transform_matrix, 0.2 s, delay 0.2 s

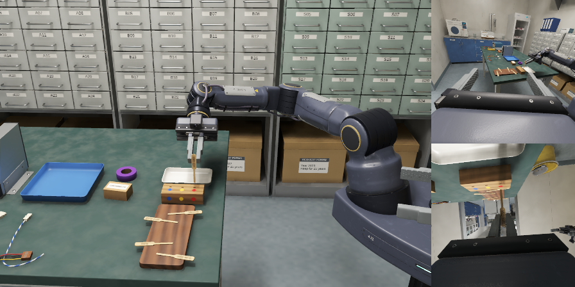R 426 -463 117, 60 68 -43, -75 66 0, 11. L 387 80 270, 48 -87 -7, -88 -48 1, 110. Camera 995 359 653, -55 -71 -44, -79 62 -1
right matrix: -0.283 -0.751 0.596 0.426 -0.318 0.660 0.680 -0.463 -0.905 0.003 -0.426 0.117; gripper: 0.011
left matrix: 0.043 -0.876 0.480 0.387 -0.058 -0.482 -0.875 0.080 0.997 0.010 -0.071 0.270; gripper: 0.110

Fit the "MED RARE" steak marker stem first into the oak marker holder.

right matrix: -0.284 -0.751 0.596 0.428 -0.317 0.660 0.681 -0.463 -0.905 0.005 -0.425 0.111; gripper: 0.000
left matrix: 0.042 -0.877 0.479 0.387 -0.057 -0.481 -0.875 0.080 0.998 0.010 -0.070 0.270
